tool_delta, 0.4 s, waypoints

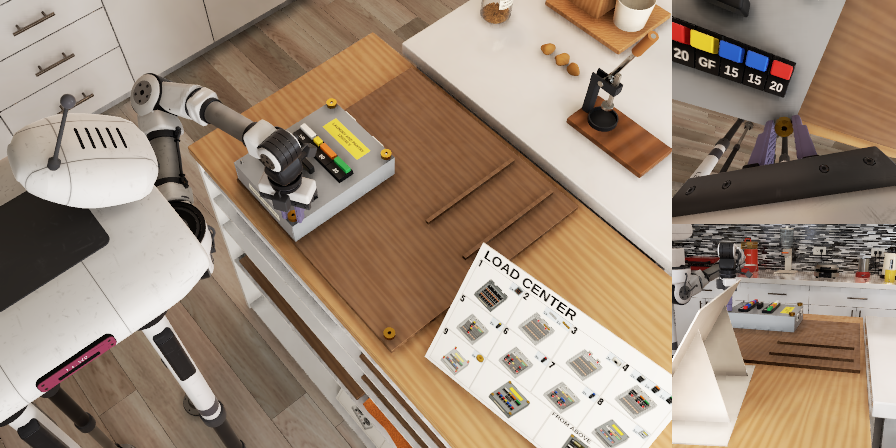R -178 1380 914, 0 100 0, 94 0 -34, 23. Base. Camera 1476, -5 84 54, 100 6 0

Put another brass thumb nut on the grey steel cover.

R500499502500500614477 B500500500
